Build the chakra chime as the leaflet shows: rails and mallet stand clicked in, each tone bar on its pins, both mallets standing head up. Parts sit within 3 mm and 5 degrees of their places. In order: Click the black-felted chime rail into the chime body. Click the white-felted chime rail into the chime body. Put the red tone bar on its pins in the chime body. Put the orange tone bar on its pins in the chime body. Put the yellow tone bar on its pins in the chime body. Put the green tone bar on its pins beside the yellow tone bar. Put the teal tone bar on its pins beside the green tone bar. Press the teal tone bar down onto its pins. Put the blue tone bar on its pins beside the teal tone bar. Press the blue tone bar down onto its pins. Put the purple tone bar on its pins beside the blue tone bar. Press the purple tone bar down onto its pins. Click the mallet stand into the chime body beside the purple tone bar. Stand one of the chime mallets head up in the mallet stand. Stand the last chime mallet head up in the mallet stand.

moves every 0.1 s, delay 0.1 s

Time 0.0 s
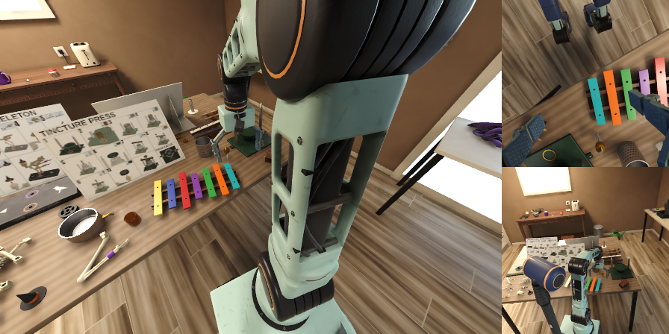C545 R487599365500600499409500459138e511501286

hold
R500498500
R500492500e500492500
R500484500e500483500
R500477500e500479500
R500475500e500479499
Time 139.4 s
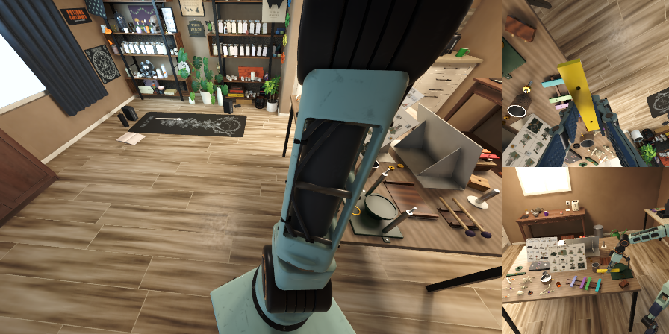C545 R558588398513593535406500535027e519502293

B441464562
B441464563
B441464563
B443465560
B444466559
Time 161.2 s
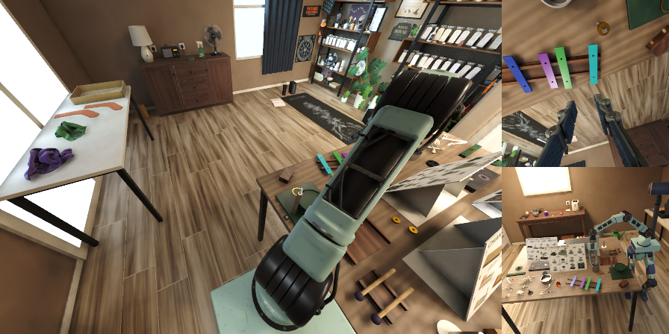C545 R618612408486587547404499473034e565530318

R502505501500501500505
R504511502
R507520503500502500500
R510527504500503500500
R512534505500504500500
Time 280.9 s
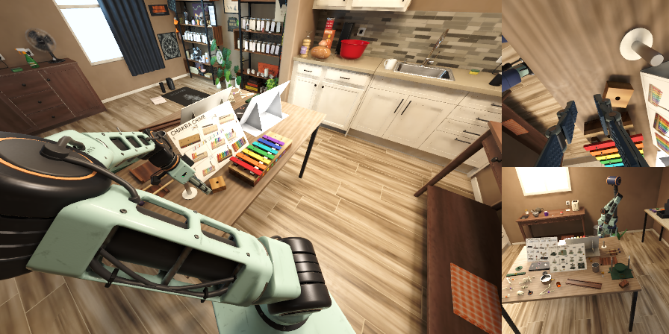C545 R449636357535592517433512573034e448529268

B469531526
B471529524
B474526522
B479521518
B485515512
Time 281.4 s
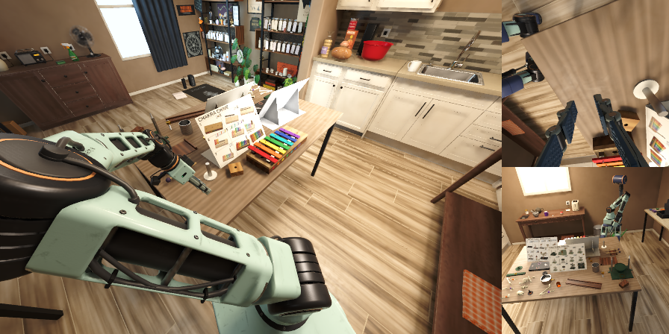C545 R449636357535592518433512573034e449529271

B493508506
B499503503
B502504503
B502508506
B503513511
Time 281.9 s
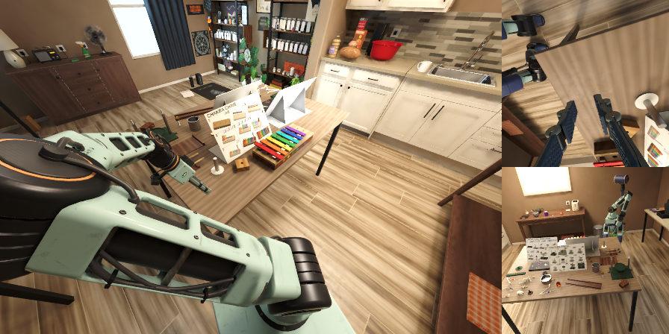C545 R449636357535592517433512573034e448529270

B504518515
B505522518
B506525520
B506528522
B507531525
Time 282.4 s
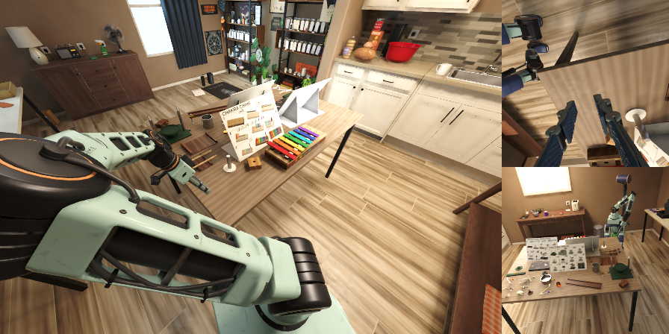C545 R449636357535592517433512573034e449529271

B507534528
B508536529
B508537530
B509537530
B509537530
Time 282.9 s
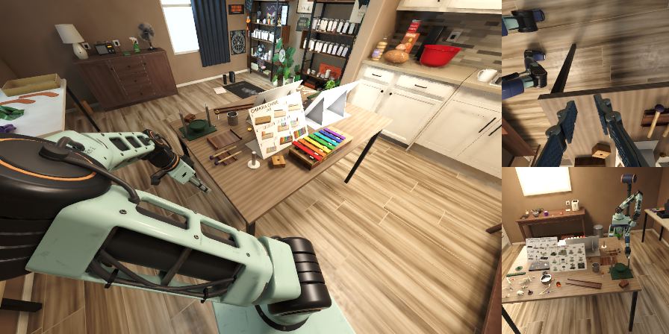C545 R449636357535592517433512573034e447529270

B508537530
B508537530
B508535528
B507533527
B507530525
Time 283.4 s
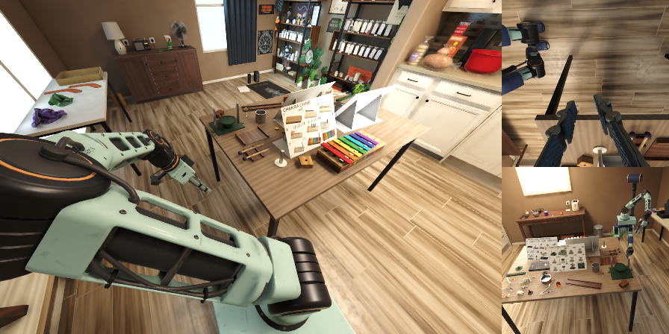C545 R449636357535592517433512573034e449529271

B506527523
B506525520
B505521517
B504517514
B503513511
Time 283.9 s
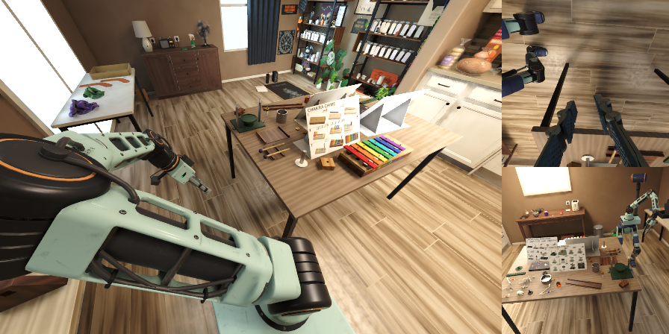C545 R449636357535592517433512573034e448529270

B502509507
hold
B502501500
B506502497
B511504493
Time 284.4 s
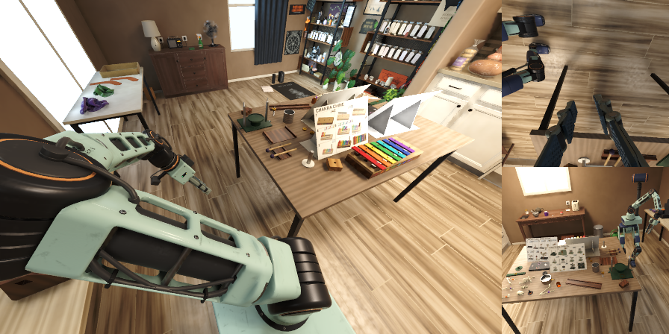C545 R449636357535592517433512573034e448529272

B517506490
B522508487
B528509484
B533511480
B537513477
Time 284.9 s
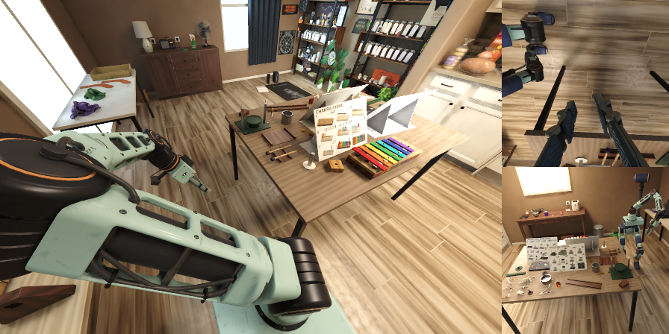C545 R449636357535592518433512573034e449529271

B542514474
B546515472
B550516470
B554517468
B557518465
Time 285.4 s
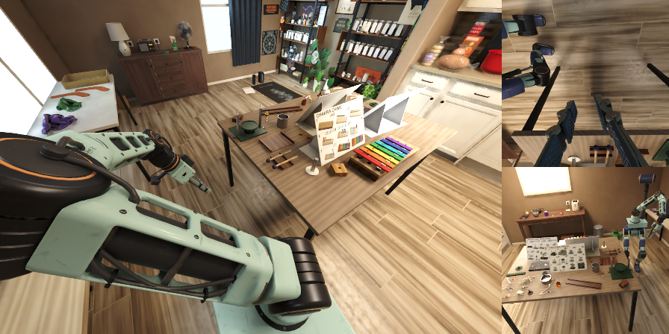C545 R449636357535592517433512573034e447529275

B560519463
B563520462
B566520461
B567521460
B568521459
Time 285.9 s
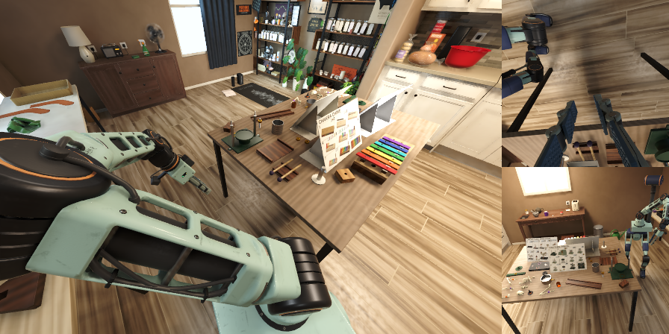C545 R449636357535592517433512573034e449529271

B568521458
B570521457
B570522458
B568522459
B567521459
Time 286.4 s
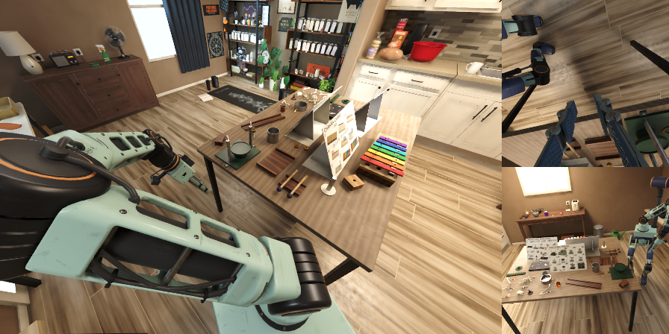C545 R449636357535592517433512573034e449529271

B566520460
B565520462
B563520462
B559519464
B556518466
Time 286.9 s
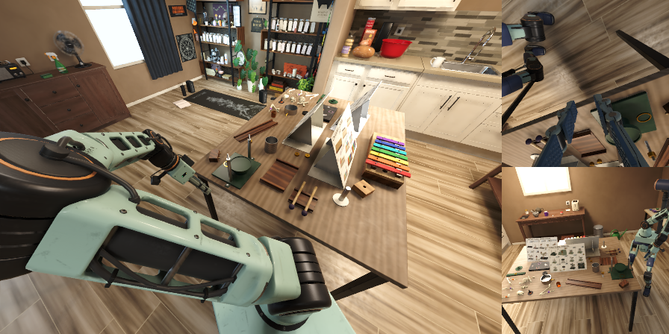C545 R449636357535592517433512573034e449529271

B553517468
B549516470
B545514473
B540513476
B536512478
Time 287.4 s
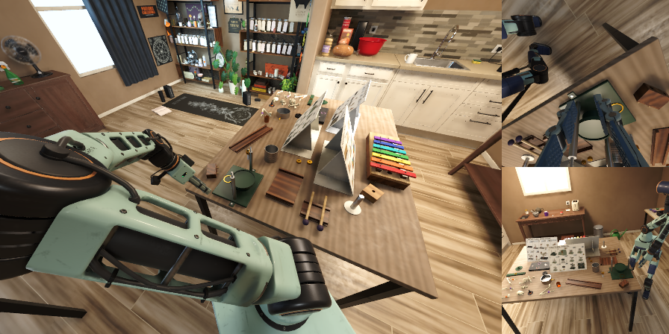C545 R449636357535592517433512573034e448529273

B531510481
B526509484
B521507487
B516505490
B510503494
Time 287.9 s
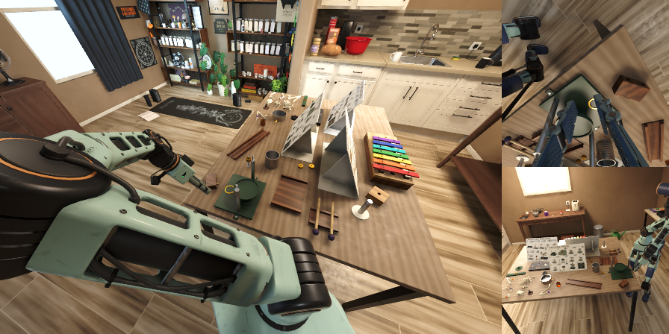C545 R449636357535592517433512573034e449529272

hold
hold
hold
hold
hold
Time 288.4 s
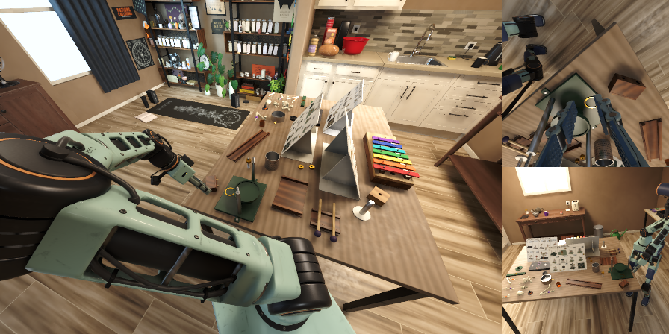C545 R449636357535592517433512573034e449529271

R496501505501503499540
R491502511502506498540
R484504520503511497540
R478506528505515496540
R473510536507519494540
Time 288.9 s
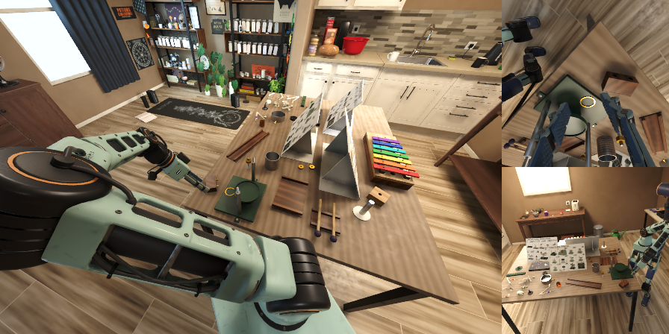C545 R443637365542589516446511583072e441540278

R471513539509521493536
R474514537509520494500
R480514530508517495500
R487512521506511497500
R492509514504507498500
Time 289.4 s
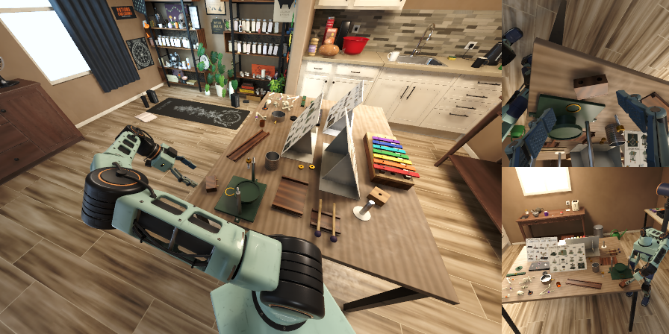C545 R431644382557582511477503597108e434568300

R496504507
R499502502501501501500
R500500500501500501500
R500499500
hold
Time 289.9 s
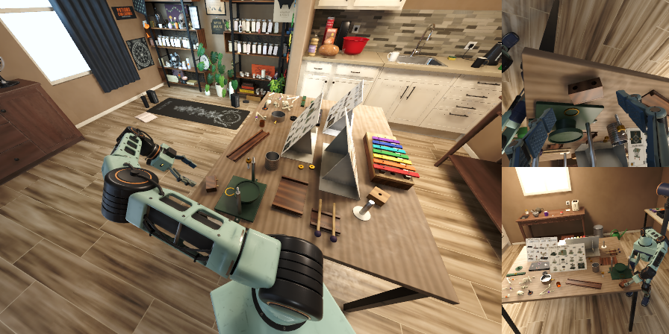C545 R430646384558581511481501598108e434571303

hold
R502503501
R506507502
R511514503
R514519503500501500500
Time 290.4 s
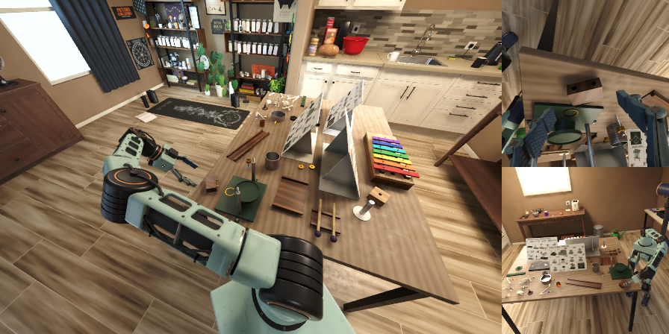C545 R432648384557581511481501598108e434571303

R518523504
R520525504
R519524504
R516521504e498509499
R512517503
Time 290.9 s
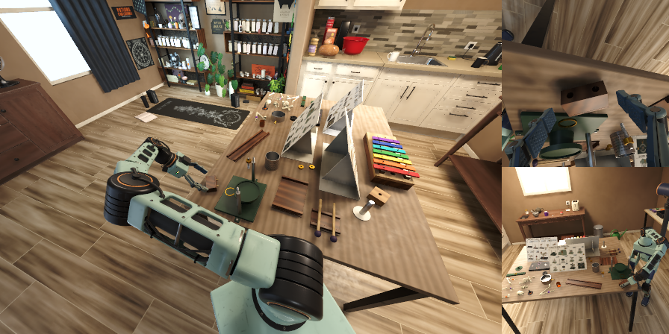C545 R441660387558581510482501598108e434574303

R508513501
R505508501
R503504501
R502502500
hold
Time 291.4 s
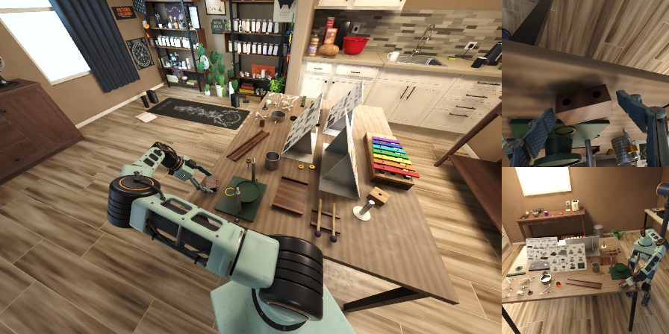C545 R445666387558581510481501598108e433577303

hold
hold
R499500500500501500460
R500500500500501500460
R500500501500500500460
R500500500500500500460
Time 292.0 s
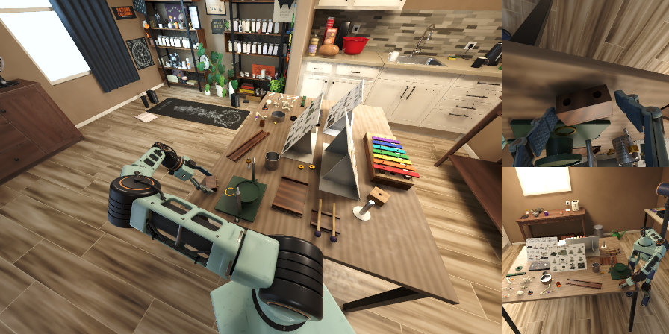C545 R445666387558581510482501598091e433577303

R500500500500500500460
R500500500500500500490
R500500500501500500490
R500500500501500500490
hold
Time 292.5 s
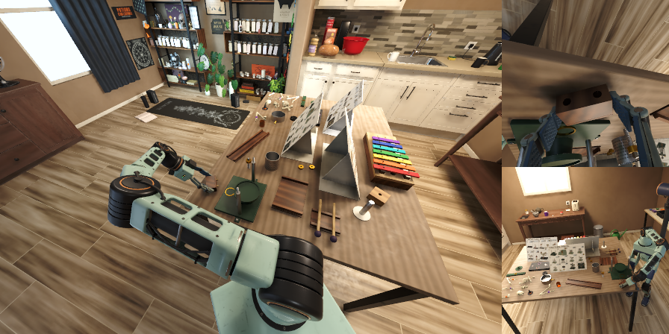C545 R445666387558581511482500598083e433577303

hold
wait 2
R498496500500499500500
R496491500499498500500
R495481500497495499500
R496473501495490498500
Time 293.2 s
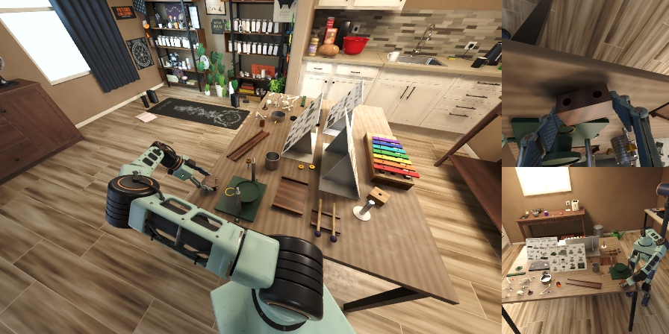C545 R444663387557581511480501598083e433574302

R500464504493485497500
R506458507491481496500
R514458511489479496500
R521460515488477495500
R527463517488477494500
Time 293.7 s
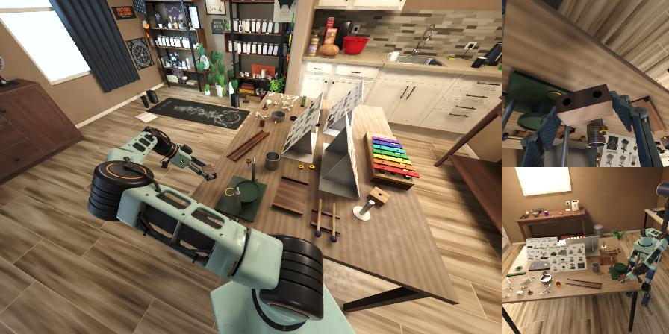C545 R447642391557580517449519584083e437558300

R530465518489477494500e512473500
R532467519489477493500
R533469520489477493500
R535471521489476493500
R536472521489476492500
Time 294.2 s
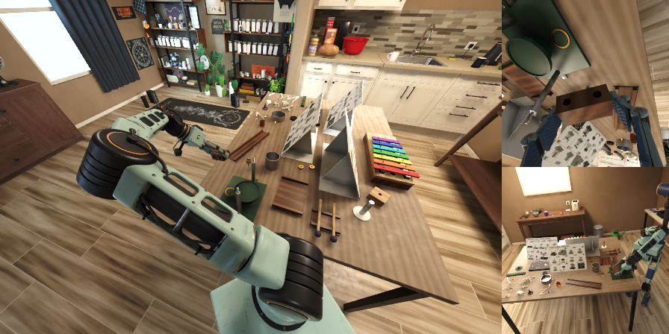C545 R464624402557579525422541547083e446543302

R536473520489477492500
R537474521489478491500
R538475521489477491500
R537476521489477491500
R538476521489478490500
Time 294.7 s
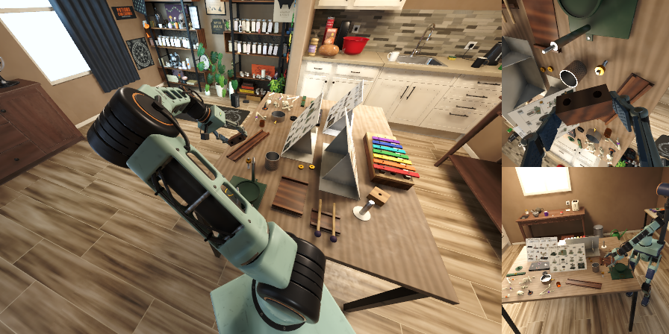C545 R485610413556576533419559499083e459530307

R538476522489478490500
R538476521489478490500
R538476521490478489500
R538476521490478489500
R538477521490478489500
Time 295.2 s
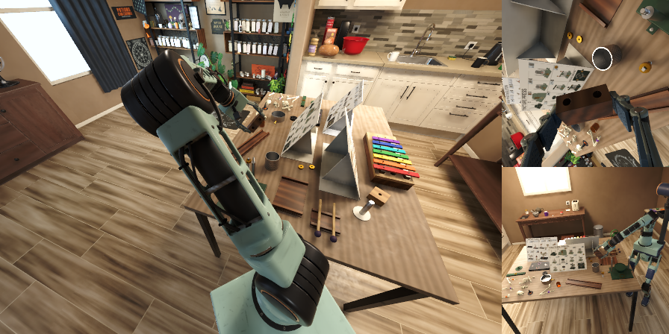C545 R506597425555573540442568455083e473522312

R538476521490478488500e523492508
R537476521490479487500
R533479519491481489500
R529482516493484491500
R521487511495489493500
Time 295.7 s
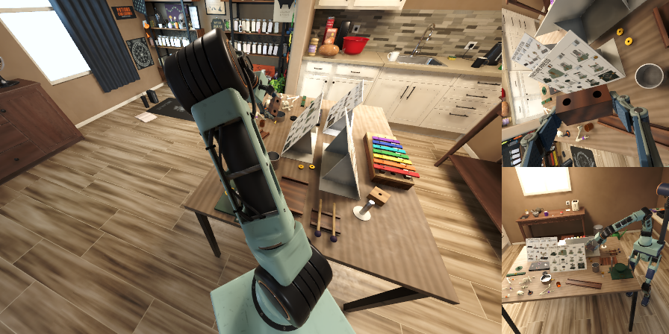C545 R526585436553571547480564426083e486518316

R512492507497493495500
R505496503499496497500
hold
hold
hold
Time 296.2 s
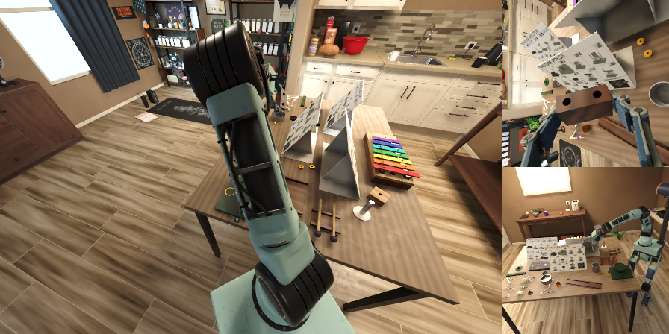C545 R531581438552569550491562422083e489517317

hold
B497499502
R500500500 B492497505
B486495508
B481494511
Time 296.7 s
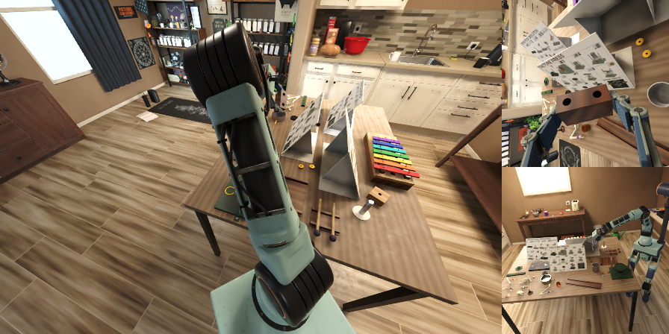C545 R531582438552569549491562422083e488517318

B476492515
B472490518
B467487521
B461486524
B457484527
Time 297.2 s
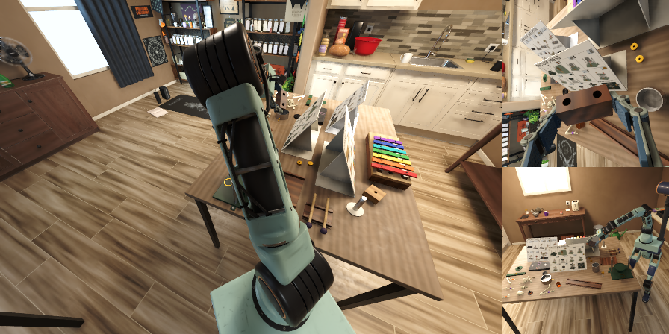C545 R531582438552569549491562422083e489517317

B453483529
B450481531
B446480534
B443478536
B441477537
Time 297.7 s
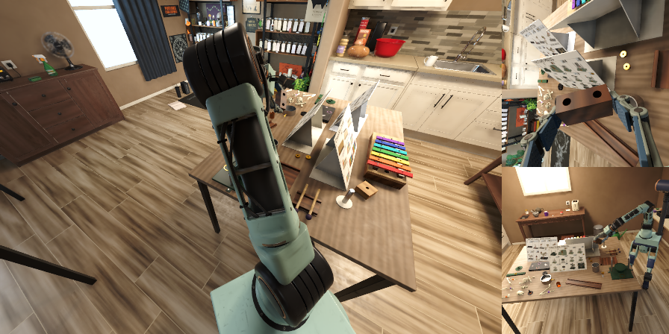C545 R531582438552569550491562422083e487517320

B438476539
B437476540
B435475541
B434475542
R501500500 B433474543
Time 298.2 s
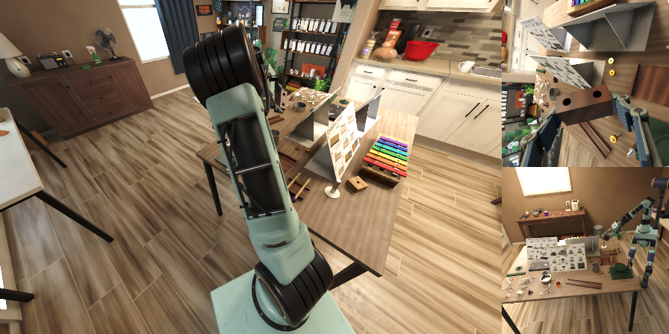C545 R531582438552569550491562422083e489517317

B432474543
B432474543
B432474542
B433474542
B435475541
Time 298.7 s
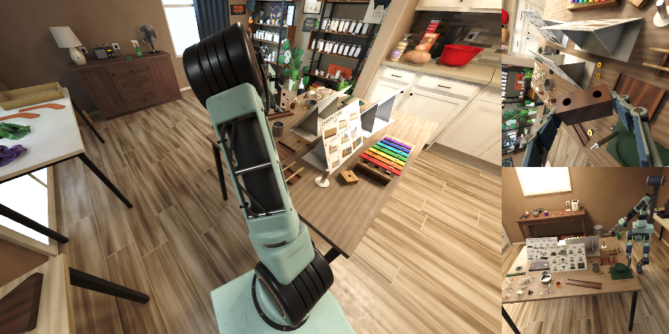C545 R531581438552569550491562422083e487517321

B437476540
B439477538
B441478537
B444479535
B448480533
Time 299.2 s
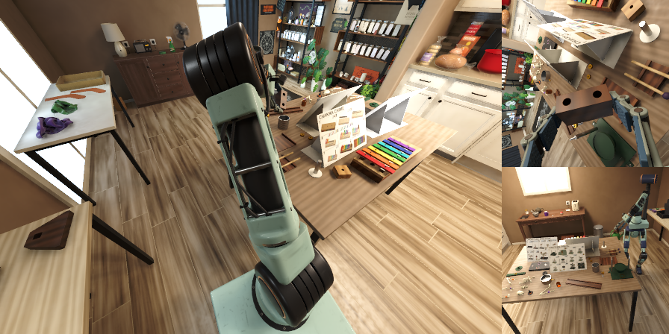C545 R531581438552569550491563423083e489517317

B452482531
B456484528
B459485525
B463486523
B468488520
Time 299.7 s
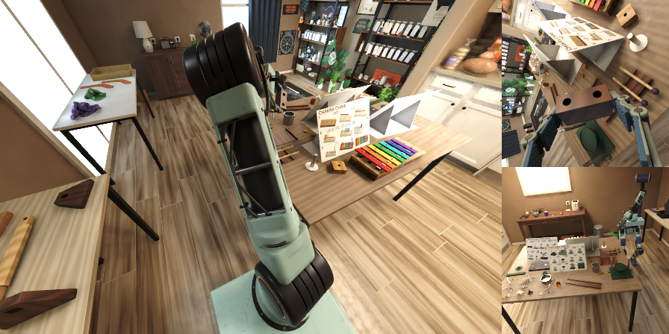C545 R531581438552569550491562422083e488517319

B474491516
B479493513
B484495510
B489496507
hold
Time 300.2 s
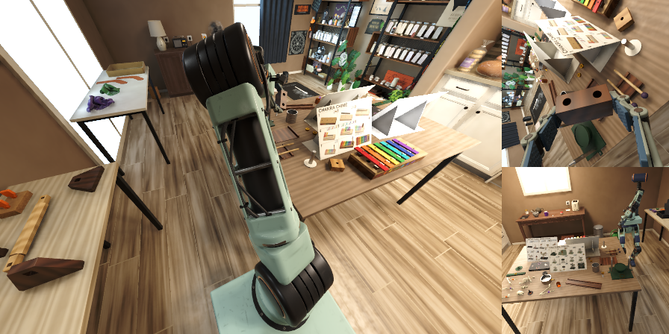C545 R531581438552569550491563422083e489517317

B499498500
B499496496
B497491492
B496487488
B495482485
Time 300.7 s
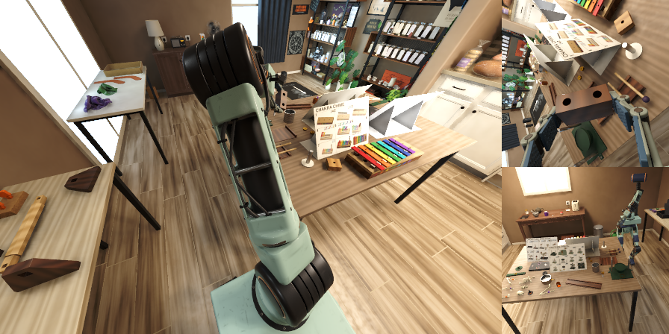C545 R531581438552569550491562422083e489517317

B494478482
B493475478
B492472476
B491469473
B491467471
